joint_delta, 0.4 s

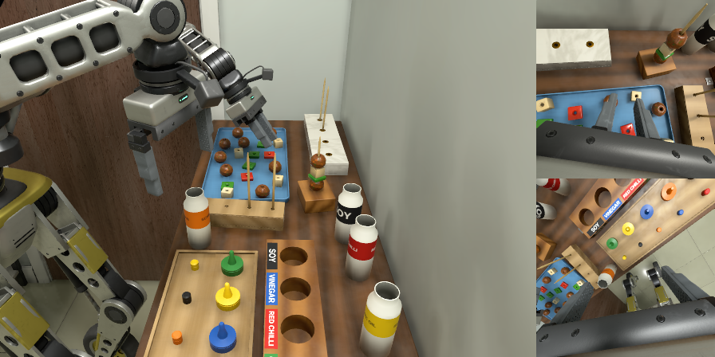R joints 111 25 -91 76 -70 97 -113, 497 -100 261, 1 9 -100, -24 -97 -9, 110. L joints 96 67 -102 111 -116 57 49, 526 299 110, 58 -3 -82, -6 -100 0, 28. Torso joints 392. Base. Camera 743 -558 551, -21 82 -53, 97 25 0

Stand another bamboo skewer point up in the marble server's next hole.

R502499501498501502499500 L508384509574452584667500 T498
